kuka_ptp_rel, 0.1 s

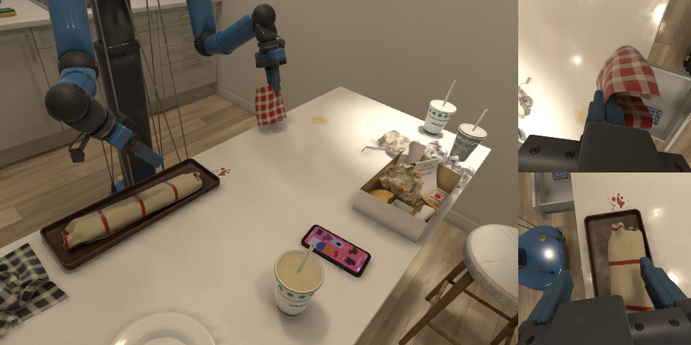R joints 26 25 83 41 -115 -102, 550 -299 1045, 9 61 -78, 99 -1 10, 94. L joints 0 9 118 0 -106 -88, 531 215 1073, 36 0 -93, -93 -3 -36, 6. Torso joints 809. Base. Camera 1194 -635 1560, -49 61 -63, 73 68 9

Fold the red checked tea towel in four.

R: PTP_REL {A1 -0.02, A2 0.04, A3 -0.10, A4 -0.02, A5 0.04, A6 -0.02}
L: PTP_REL {A1 -0.04, A2 0.05, A3 -0.03, A4 -0.02, A5 -0.04, A6 0.04}
L: GRIP(2.9)
